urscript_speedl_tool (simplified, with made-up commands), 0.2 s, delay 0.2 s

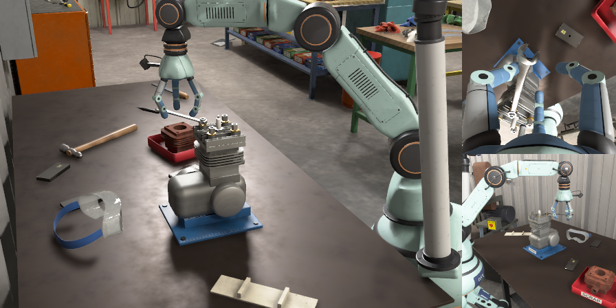R -140 458 1297, -1 100 -1, 76 1 65, 64, tips 0 -41 147, 34 20 146, -35 20 147. Base. Camera 711, 0 41 91, 100 0 0

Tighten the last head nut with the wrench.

speedl(in_tool([-0.003, 0.023, 0.001, 0.00, -0.01, 0.22]), a=5)
rq_move(167)
set_thumb([0.000, 0.000, 0.000])
set_index([0.000, 0.000, 0.000])
set_middle([0.000, 0.000, 0.000])
set_base([0.000, 0.000, 0.00])
